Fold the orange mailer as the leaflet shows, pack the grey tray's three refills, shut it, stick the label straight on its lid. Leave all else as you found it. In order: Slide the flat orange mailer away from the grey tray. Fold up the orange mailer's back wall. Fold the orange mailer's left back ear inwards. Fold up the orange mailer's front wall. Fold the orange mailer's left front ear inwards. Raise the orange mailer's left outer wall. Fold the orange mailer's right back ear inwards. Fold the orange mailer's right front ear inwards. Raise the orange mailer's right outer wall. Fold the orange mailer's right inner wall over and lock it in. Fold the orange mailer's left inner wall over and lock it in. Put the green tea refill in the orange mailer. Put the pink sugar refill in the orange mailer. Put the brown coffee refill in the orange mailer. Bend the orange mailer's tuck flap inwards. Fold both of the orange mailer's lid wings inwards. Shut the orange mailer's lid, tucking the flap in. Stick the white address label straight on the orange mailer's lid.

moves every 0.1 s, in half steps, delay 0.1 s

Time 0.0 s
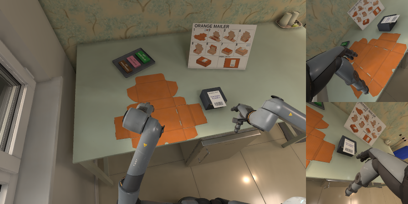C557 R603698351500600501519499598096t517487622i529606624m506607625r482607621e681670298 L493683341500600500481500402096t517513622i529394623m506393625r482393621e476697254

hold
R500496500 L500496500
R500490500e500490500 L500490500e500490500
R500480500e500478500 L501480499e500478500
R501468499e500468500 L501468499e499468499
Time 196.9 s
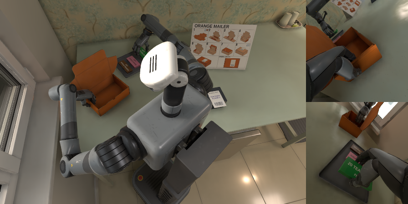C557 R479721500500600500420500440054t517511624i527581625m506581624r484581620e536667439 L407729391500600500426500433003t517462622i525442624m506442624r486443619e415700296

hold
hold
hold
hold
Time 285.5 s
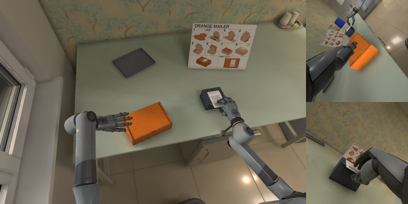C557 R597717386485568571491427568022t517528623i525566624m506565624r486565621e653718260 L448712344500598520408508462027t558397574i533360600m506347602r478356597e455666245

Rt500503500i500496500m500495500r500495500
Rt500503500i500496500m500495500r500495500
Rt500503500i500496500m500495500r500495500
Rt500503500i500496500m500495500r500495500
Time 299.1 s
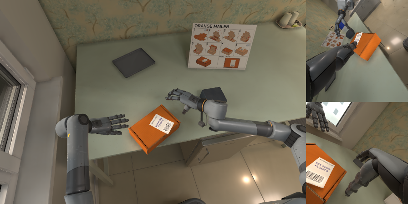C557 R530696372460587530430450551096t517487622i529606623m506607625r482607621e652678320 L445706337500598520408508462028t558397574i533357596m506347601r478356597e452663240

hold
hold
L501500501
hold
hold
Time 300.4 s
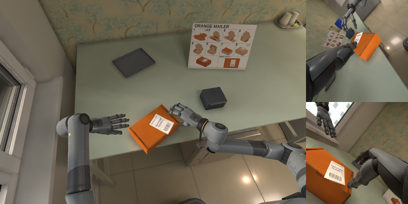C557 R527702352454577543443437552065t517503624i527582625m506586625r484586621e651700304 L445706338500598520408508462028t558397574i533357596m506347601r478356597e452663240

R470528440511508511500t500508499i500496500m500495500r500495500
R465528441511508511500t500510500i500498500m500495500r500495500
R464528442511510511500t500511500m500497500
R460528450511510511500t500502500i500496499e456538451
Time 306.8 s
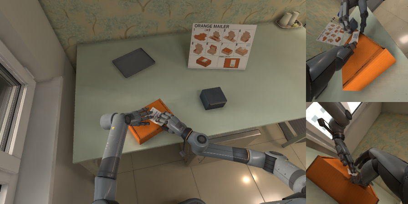C557 R509711353439564546452424543035t517520624i526571625m506571625r485571621e637707301 L477727358498598521414509450028t558397574i533357596m506347601r478356597e460675250

R512502525
R514500525t499506499
R514500525t499506499
R512502520t500500499
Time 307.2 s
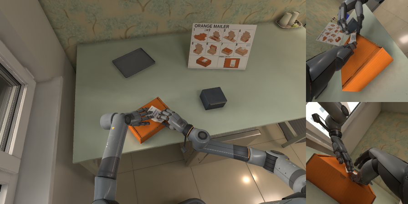C557 R512711358439564546452424543028t516526624i526571625m506571625r485571621e638707302 L477727358498598521414509450028t558397574i533357596m506347601r478356597e460675250

R509502511t501497500
hold
hold
Rt500499500
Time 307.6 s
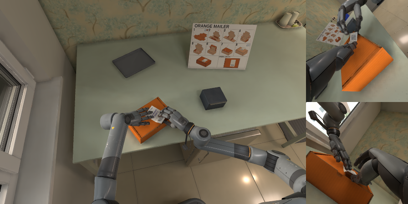C557 R513711360439564546452424543031t517523623i526571625m506571625r485571621e639707302 L477727358498598521414509450028t558397574i533357596m506347601r478356597e460675250

R499500501
R499500504500498500500
R499498510500496500500
R499498513500496500500
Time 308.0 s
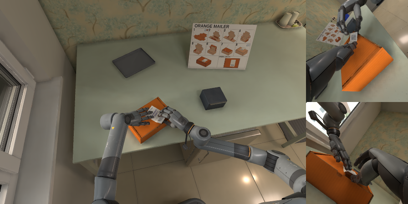C557 R513711361438564545451424542031t517523623i526571625m506571625r485571621e639706302 L477727358498598521414509450028t558397574i533357596m506347601r478356597e460675250

R499500513500494500500
R497500511
R497498511500496500500
R497498511500496500500
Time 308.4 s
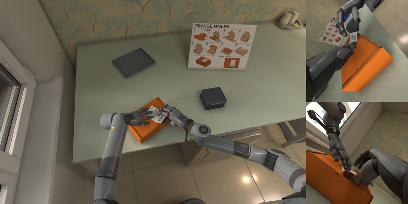C557 R512711363437564543450424540031t517523623i526571625m506571625r485571621e638706303 L477727358498598521414509450028t558397574i533357596m506347601r478356597e460675250

R499500513500496500500
hold
R499500501500498500500
R500500500
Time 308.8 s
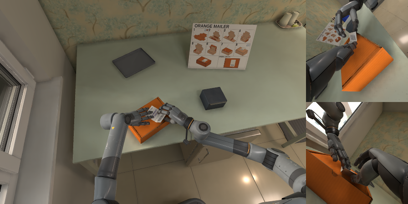C557 R512710365436564542449424539031t517523623i526571625m506571625r485571621e638705304 L477727358498598521414509450028t558397574i533357596m506347601r478356597e460675250

hold
Rt500502500i500496500m500497500r500497500 Lm500501502
R501504499t500505500i499494500m500495500r500495500
R503506497m500495500r500495500
R504506496t500504500i499494500m500494500r500495500 Lm500503504
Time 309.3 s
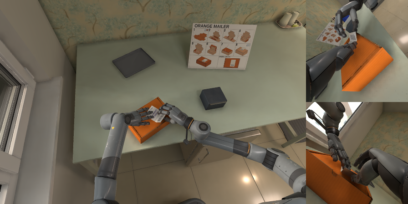C557 R512711364436564542449424539025t517526623i525566625m506567625r486568621e638706303 L476727358498598521414509450028t558397574i533357596m506347602r478356597e460675250

R503504497t500504500i499494500m500494500r500495500 Lm500504505
R503504497i499494500m500494500r500495500
R504506499t500504500i499494500m500494500r500495500 Lm500501500
Rt500504500i499494500m500494500r500495500 L499502499m500504504
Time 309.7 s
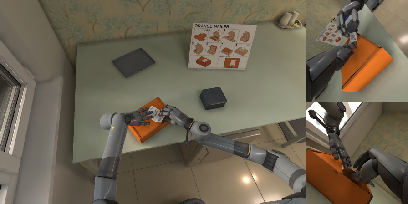C557 R513712364436564542449424539014t517530624i525560625m506560625r486562621e638707302 L477726358499598521414509450027t558397574i533358597m506348603r478356597e460675250

R501506499t500504500i499493500m500494500r500494500 L499496499m500500499
R503504497t500504500m500494499r501494500 L499494499m500499498
R503504497t500505500i500496499r501494500 L493494496i500499500m500498496
R501502499t500505500 L476494482i500499499m500498496
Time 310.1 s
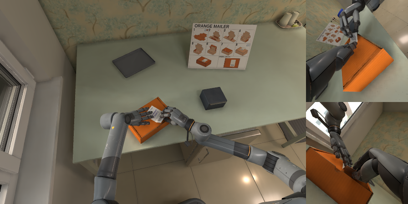C557 R514713363436564542449424539002t517535624i524553625m506553625r487555621e639708301 L477726357498598520414508450026t558397574i533359598m506349605r478356597e459674250

Rt500505500m500499500 L456494468i500499499m500498495
Rt500506500m500500501 L446498461m500500499
Rt500506498i500496499m500498499r500498499 L447500462m500499498
R500502500t501511496i499493498m500496498r500496498 L467506476
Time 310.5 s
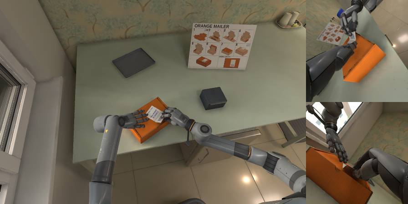C557 R514713363436564542449424539000t517537624i524552625m506553625r487553622e639708300 L467725351497598520413508450027t558397574i533358597m506349603r478356597e456673244

Rt502515494i499490496m500494497 L489510492
Rt502516494 L500512500
Rt502517494i499491497m500494498 L501512501
R500500500 Li500500499
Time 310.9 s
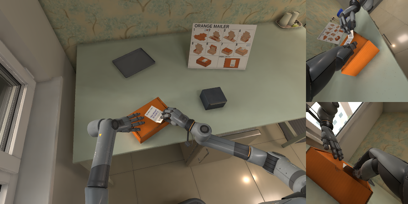C557 R514713363436564542449424539000t517538624i524550624m506552624r487552621e639708300 L465727349498598520414508450028t558397574i533357596m506347601r478356597e456674243

Rm500495497r500498499
Ri499491496
Li500501501
R500500500
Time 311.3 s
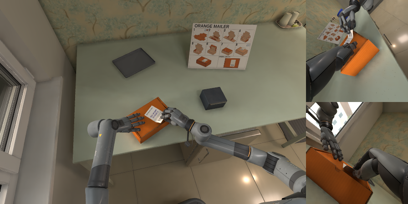C557 R514713363436564542449423539000t516538624i524549625m506551624r487551621e639708300 L465727349498598520414509450029t558397574i533357595m506347601r478356597e456674243

R499490501 L500504500i500501502
R496478504500500503500
R494474506501500504500
R492474506501500504500 Li500502502m500501502
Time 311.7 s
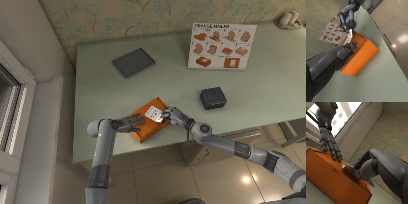C557 R513710363435563542450423539000t516539624i524550625m506551624r487550620e639707302 L464727349498598520414509450029t558397574i533356595m506346600r478356597e456674243

R490474507503500503500e496488516 Li500502502
R490476507503500503500 Lm500502502
R490476507 Li500502503m500501501
R489476509500500503500
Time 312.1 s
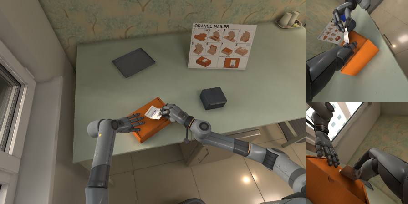C557 R511705365434561543451421537000t516539624i524550625m506552624r487550620e637704305 L465727349498598520414509450029t558397574i533357595m506346601r478356597e456674243

R487478510501500504500 Lm500502502
R486480511t504516494 Lm500502502
R485480510501500501500
R486480509503500503500 Lm500502502
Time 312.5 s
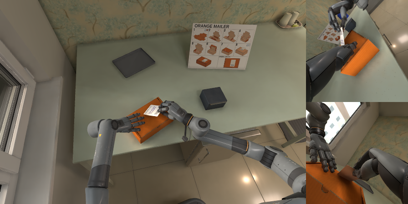C557 R508700367432560543453420537000t517539624i524550625m506552624r487550620e634703307 L465727349498598520414509450029t558397574i533357596m506347601r478356597e456674243

R492478506
R496476501503502503500
R493482499501514501500 Li500502502
R487496496500526500500e477502500
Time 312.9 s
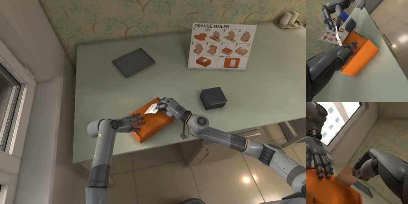C557 R507695368432557546455418536000t517539623i524550625m506551624r487550620e632702308 L465727349498598520414509450028t558397574i533357596m506347601r478356597e456674243

R482500493500530500500e466508495 Lm500502502
R482500493500530500500e457514489 Li500502501
R482500496500532500500e450514485
R483500495499530501500 L500504500m500502503
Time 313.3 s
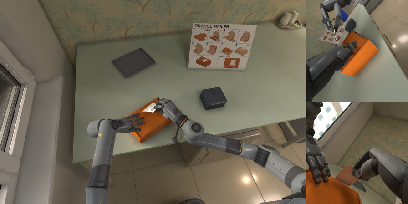C557 R504695367443558559464418545000t517539623i524550625m506551624r487550620e624705306 L465727349499598520414509450028t558397574i533357596m506347601r478356597e456674243

R490500496500518500500 Li500501502m500503504
R496500499 Li500501501m500502503
R500500503500502500500 Li500501502
Li500502503
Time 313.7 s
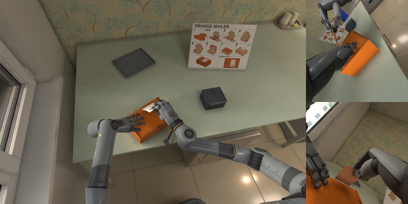C557 R502695366450558565470418549000t517539623i524550625m506551624r487550620e619706304 L465727349498598520414509450028t558397574i533357595m506347601r478356597e456674243

Li500503504m500502502
R500502500500498500500 Li500503503
R501506501500494500500
R503512503500490500500 Lm500502502
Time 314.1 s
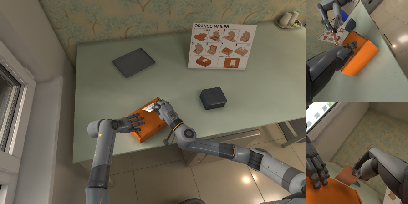C557 R502695366450558564470418549000t517539623i524550625m506551624r487550620e620706305 L465727349499598521414509450028t558397574i533357596m506347601r478356597e456674243

R504518501500492500500
R503520497
R504520493
R506518489
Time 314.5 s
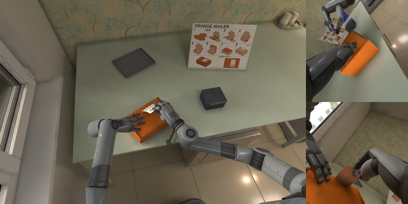C557 R503699366447557562468418548000t517539623i524550625m506551624r487550620e622706304 L465727349498598521414509450028t558397574i533358596m506347602r478356597e456674243

R510518487
R508516489
R506512494
Li500502503
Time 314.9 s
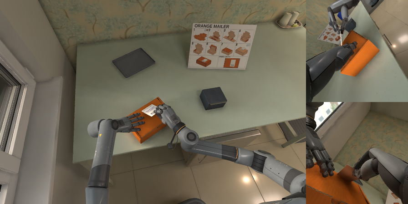C557 R505702364447557562468418548000t517539623i524550625m506551624r487550620e624708302 L465727349498598520414509450028t558397574i533358596m506347602r478356597e456674243

hold
hold
R501510496499500499500 L500498500
R504518493497502497500 L500492500i500502502m500501502
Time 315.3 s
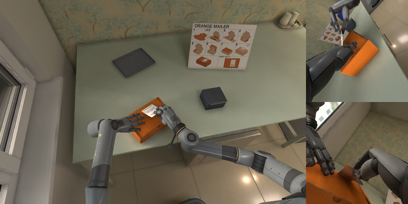C557 R505703364447558562468418548000t517539623i524550625m506551624r487550620e625708301 L465727349499598520414509450028t558397574i533357597m506347601r478356597e456674243

R504524493496502499500 L500486500
R503524494496500499500 L499484501m500500499
R503524497497500497500e504500501 L497486511i500499499m500499498
R503524497496500496500 L497488523i500498498m500499498e506490525
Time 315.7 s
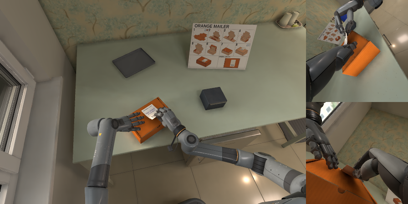C557 R506708362448560561467420551000t517539623i524550625m506551624r487550620e625709300 L464724349498598520414508450026t558397574i533359599m506349603r478356597e456673244

R503524500 L496492530
R501524501496500499500 L495492531
R501514501 L496492530
R500504500499500499500 L496492527
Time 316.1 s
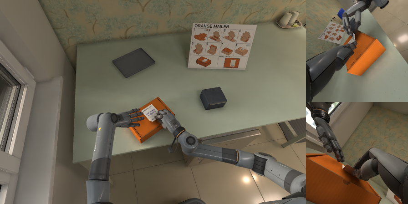C557 R506713362449563559466422553000t517539623i524550625m506552624r487551620e626709300 L463722355497598520414508450028t558397574i533357597m506347601r478356597e459671251

L497496517
hold
hold
hold
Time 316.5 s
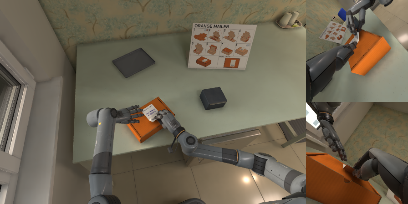C557 R506713362450563559465423553000t517539623i524550625m506552624r487551620e626709300 L463721358497598520413508450028t558397574i533357597m506347601r478356597e460671253

hold
L521502512500496500500
L543506522500492500500
L554512525500490500500
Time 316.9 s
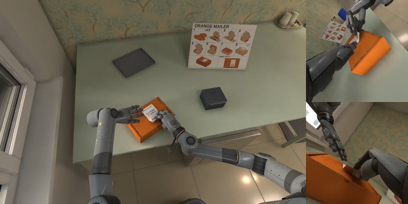C557 R506713362450563559465423553000t517539623i524550625m506551624r487551620e626709300 L466722359497598520414508449028t558397574i533357597m506347601r478356597e460672254

L550518523501492499500
L530520515501496499500
L509518506500498500500
L500516500
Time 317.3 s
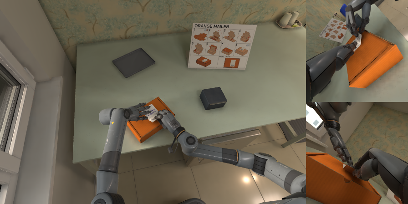C557 R506713362450563559465423553000t517539623i524550625m506552624r487551620e625709300 L474725364496598520417508445028t558397574i533357597m506347601r478356597e462674255

L499514499
Li500501501
L500510500
hold
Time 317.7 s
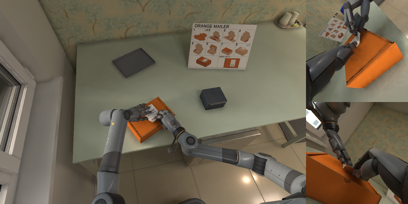C557 R506713362450563559465423553000t517539623i524550625m506552624r487551620e625709300 L474727363497598520417509444029t558397574i534355594m506346600r478356597e462675255

Lm500501502
Rt502511496i499492497m500496498 Li500503503
Rt501504499i500497499m500499500 L501506499m500502503
R499498501t500499500i500501500m500501500r500501500 Li499504504
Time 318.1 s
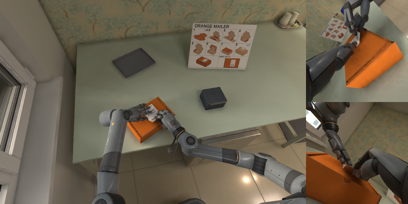C557 R506713362450563559465423553000t517538624i524550625m506551624r487551620e625709300 L474727363497598521417510444030t558397574i534355594m506346600r478356597e462675255

R500496503t500499500i500502500m500502500r500502500
R499494504t500498500i500503500m500502500r500503500 Lm500503502
R499494504t500498500i500503500m500503500r500503500 Lm500503502
R499494504t500494500i501507500m500507500r499507500 Lm500502502
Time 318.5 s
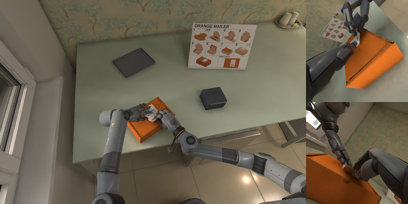C557 R506712362450563559465423553000t517536624i524552625m506553624r487553620e625709300 L474727363498598521418510444029t558397574i533356595m506347601r478356597e462675255

R499496504t500489499i501513500m500511500r499512501
R497496503t499488499i501511500r499510501
R499496501t499490499r499507501
hold
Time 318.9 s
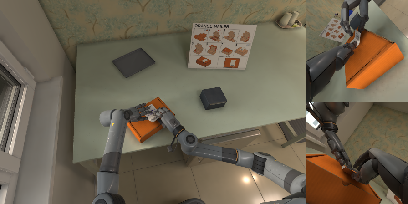C557 R505711363450563559465423553023t517525623i525564625m506564624r486564621e625709301 L474727364498598521418510444029t558397574i533356595m506347601r478356597e462675255

R500498500m500501500r500501500
R501498499t500500499 Li500503504
R507498493t500501500 Lm500503503
R510500487t500502500 Li499503505
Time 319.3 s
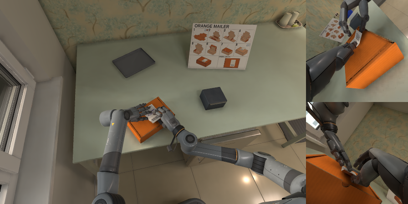C557 R505711363450563559465422553027t517522623i525565625m506565624r486566621e625709300 L474727363498598521417510445029t558397574i533356594m506346601r478356597e462675255

R511498483t500503501 Li499505506
R514496480t500503500
R517496477t500503500 Li499504505m500503504
R519496474t500503500 Li499505506
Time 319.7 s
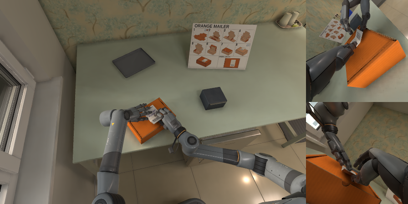C557 R508711360450563559465422553025t517524624i525565625m506565624r486565621e628710299 L474727363498598521417510445028t558397574i533356595m506347601r478356597e462675255

R519494471t500503500
R521494470t500503500e524504493 Li499506507
R524494467
R525492466 Li499506506
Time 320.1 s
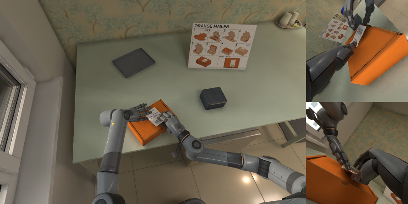C557 R512710354450563559465422553021t517528624i525565625m506565624r486565621e633711296 L474727363498598521417510445028t558397574i533357597m506347602r478356597e462675255

R518496479 Li499506506
Rt500499500 Lm500502502
R499500501 Li499504503
Li499503503
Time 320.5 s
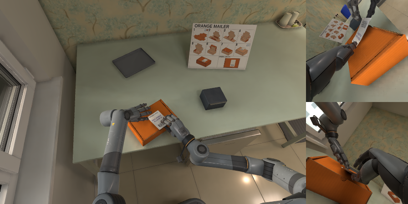C557 R515709350450563559465422553022t517527624i525565625m506565624r486565621e635712295 L475726363498598521417510445027t558397574i533358598m506348602r478356597e462675255

Rt500499500
R499502501 Li499504504
L494504500i499504504m500502502
L496498501
